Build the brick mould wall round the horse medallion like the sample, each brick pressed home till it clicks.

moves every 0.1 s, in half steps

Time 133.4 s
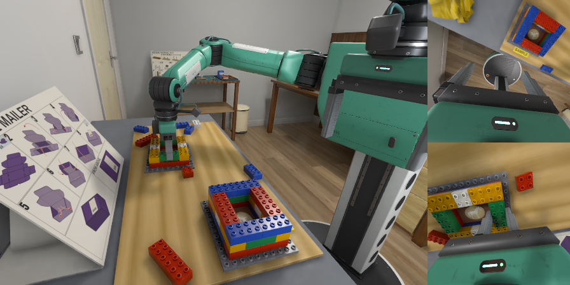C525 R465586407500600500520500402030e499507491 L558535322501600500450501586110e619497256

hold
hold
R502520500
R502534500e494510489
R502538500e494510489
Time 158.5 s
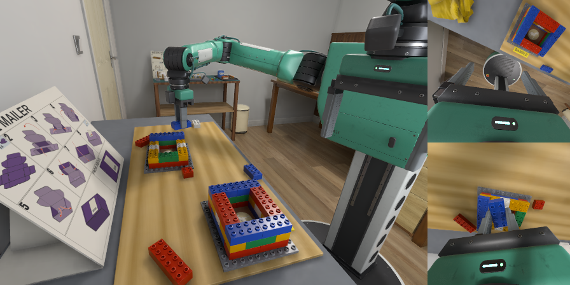C525 R473567430500600501553501415030e511505511 L558535322501600500450501586110e619497256

R501508405498538502500
R499530414500536502500
R501546441500530500500
R501552470500524500500
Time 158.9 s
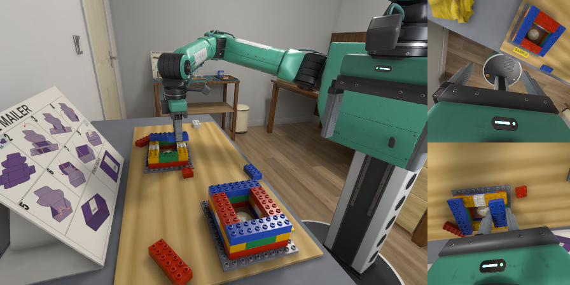C525 R472572410500600501526501404030e503502496 L558535322501600500450501586110e619497256

R502544490498514502500
R502528498
hold
R502502500500500500500
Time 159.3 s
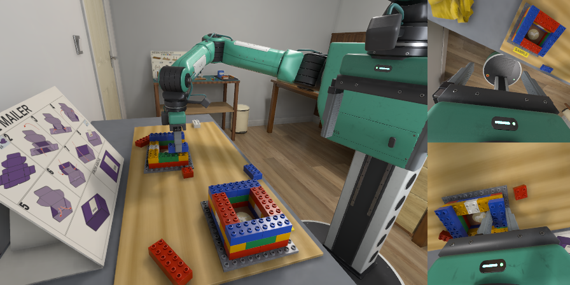C525 R472579408500600500520500402030e501504494 L558535322501600500450501586110e619497256

hold
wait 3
R502498502
hold
hold
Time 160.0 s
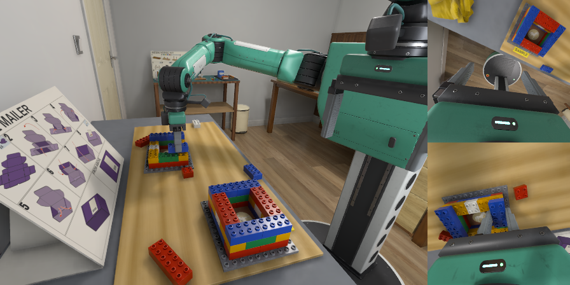C525 R472579409500600500520500402030e502504494 L558535322501600500450501586110e619497256

hold
R502504500
R502510500
R502514500
R502514500
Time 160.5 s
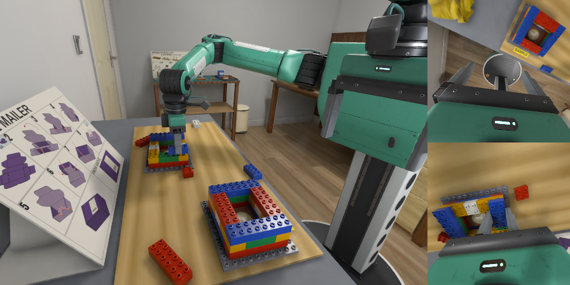C525 R472581409500600500520500402030e501505494 L558535322501600500450501586110e619497256

R502508500
hold
hold
R502520500
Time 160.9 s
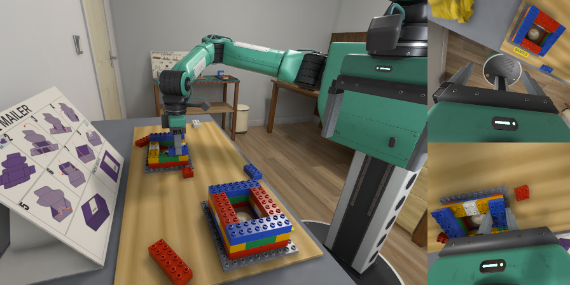C525 R472581409500600500520500402030e501505494 L558535322501600500450501586110e619497256

R502534500
R502536500e494508489
R502540500
R502542500
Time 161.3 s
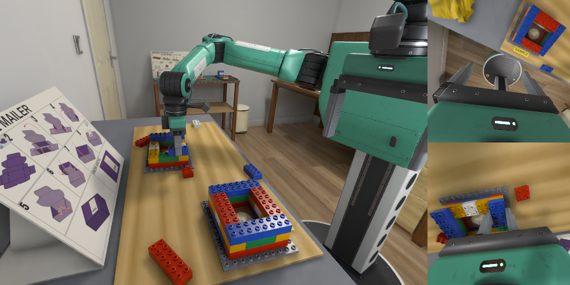C525 R472582409500600501520501402030e501505493 L558535322501600500450501586110e619497256

R502540502
R502524502
R504506503
R504502503
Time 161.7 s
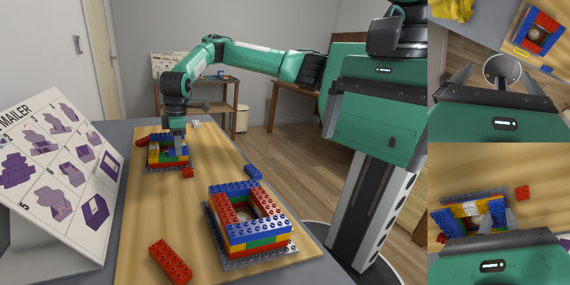C525 R472582409500600501520501402030e501505494 L558536322501600500450501586110e619497256

hold
hold
hold
R504502501500500500516
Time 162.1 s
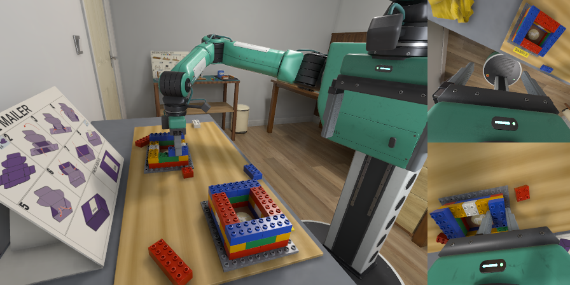C525 R472582409500600500520501402030e501505494 L558535322501600500450501586110e619497256

hold
hold
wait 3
R502484502
R499468504500498500500
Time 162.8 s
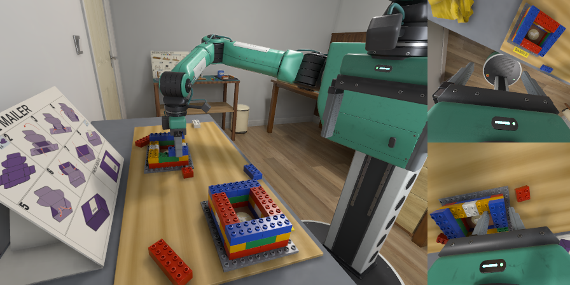C525 R472582409500600501520501402046e501505494 L558535322501600500450501586110e619497256

R487448518500488500500
R471442537500476500500
R451452558500468500500
R441474568500466500500e517500532
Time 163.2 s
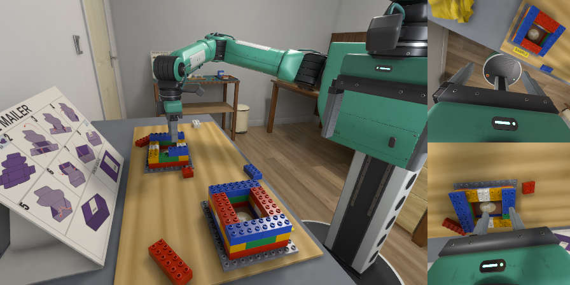C525 R466571416500600500535500406046e504504500 L558535322501600500450501586110e619497256

R435490576500466500500e515506529
R433496579500464500500e512512525
R435500578500464500500e511510520
R435500578502464502500
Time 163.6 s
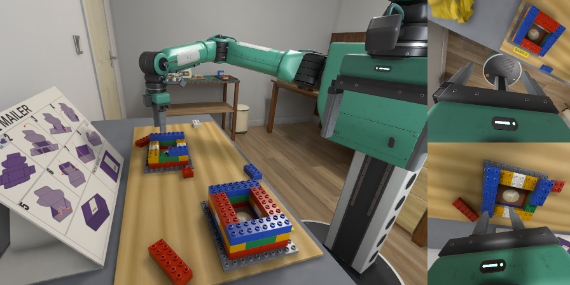C525 R452570432501600500557500418046e508505506 L558535322501600500450501586110e619497256

R435502576502464502500
R435510576500462500500
R441528568500464500500
R451546558502466502500
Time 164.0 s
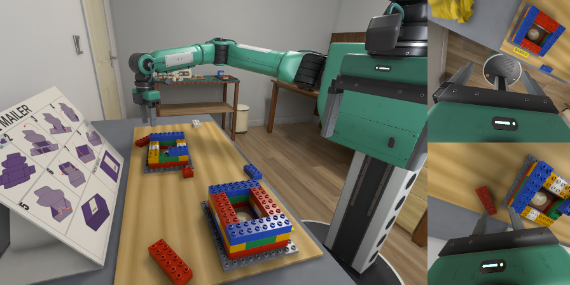C525 R438573448501600500577500436046e508509508 L558535322501600500450501586110e619497256

R471554535502472502500
R487554518500478500500
R497542506
R502526500500496502500
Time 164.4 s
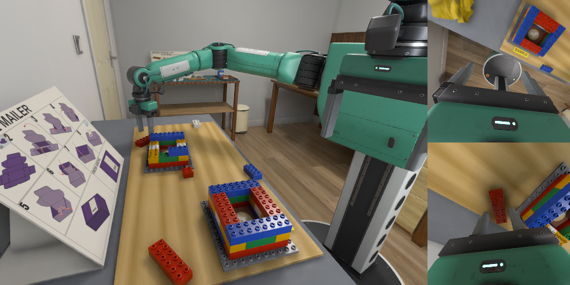C525 R434584454501600500586500449046e507513508 L558535322501600500450501586110e619497256

hold
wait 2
R502498498
hold
R502498498
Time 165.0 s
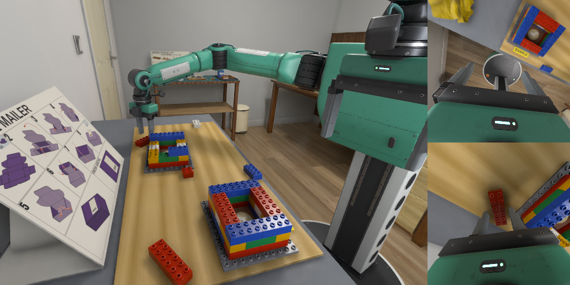C525 R434586453500600500586500449046e507513508 L558535322501600500450501586110e619497256

hold
R502498498
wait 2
R502516498e492498488
R504532499
R504532499
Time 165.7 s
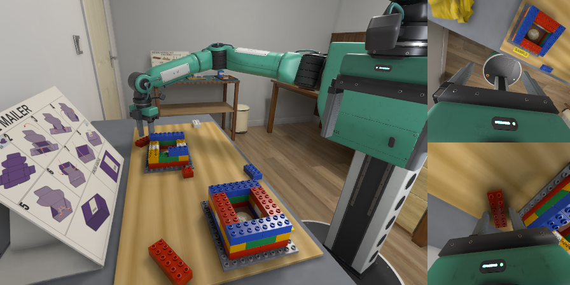C525 R434590453500600500586500449046e507513507 L558535322501600500450501586110e619496256

R502522500500500500460
R502510500500500500460
R502502498500500500462
hold
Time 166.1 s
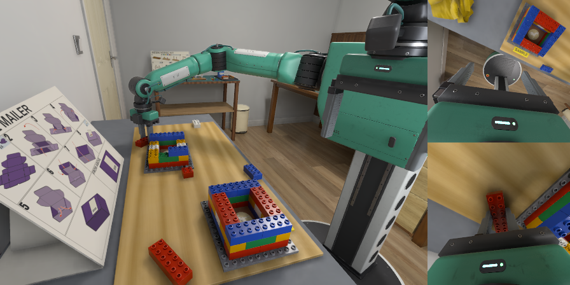C525 R434593453500600500586500449030e506514506 L558535322501600500450501586110e619496256

hold
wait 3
R502484500
R504464499500498500500
R509432494502486500500
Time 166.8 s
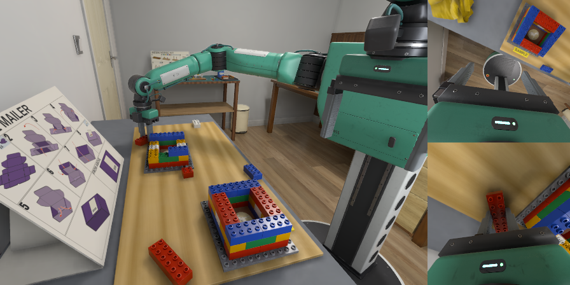C525 R434590453500600500587500450030e507513507 L558535322501600500450501586110e619497256

R519408487502474500500
R539402475502466498500
R557416464504464499500
R572440452504464499500e506478503
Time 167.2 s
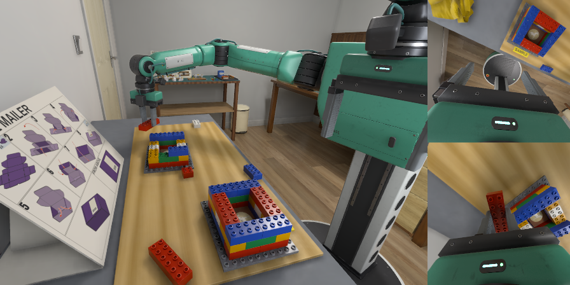C525 R439574449500600502594501467030e509509510 L558535322501600500450501586110e619497256

R584460442502464498500e504480501
R593474436502464498500
R593482436502464498500
R593492436502464498500
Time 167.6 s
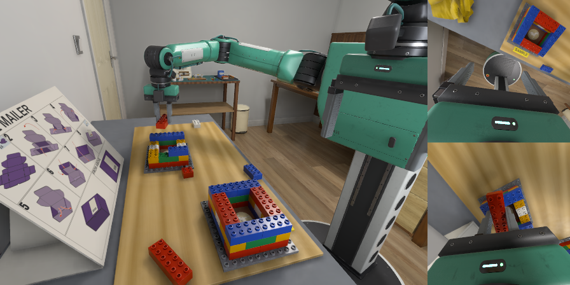C525 R459566436499600504600501496030e510506511 L558535322501600500450501586110e619497256

R586504441502466498500
R565526455502470498500e488496479
R542542469502476498500
R521542486
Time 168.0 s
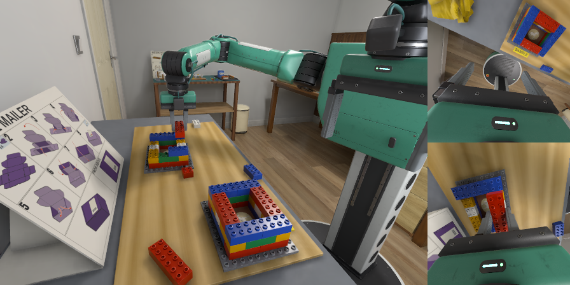C525 R472571426499600507598500519030e508505507 L558535322501600500450501586110e619497256

R509528496498496500500
R504514501
hold
hold
